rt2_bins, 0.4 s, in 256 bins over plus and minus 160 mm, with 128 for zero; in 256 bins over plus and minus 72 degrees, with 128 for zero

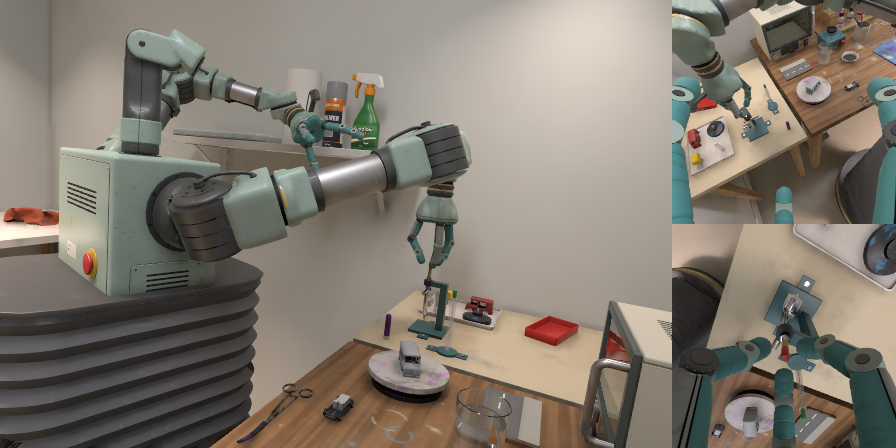R 589 -264 168, -1 0 -100, 23 -97 0, 26, tips 0 -21 146, 18 10 146, -18 10 147. L 452 -41 393, -5 -87 -49, -95 -11 29, 142, tips 0 82 147, 71 -41 147, -71 -41 147. Base. Camera -286 -778 370, 72 68 -14, 69 -71 9

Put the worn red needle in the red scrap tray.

0 128 128 127 128 128 128 208 128 128 128 128 128 128 128 128 128 128 128 128 128 128 128 0 128 128 128 128 128 128 128 128 128 128 128 128
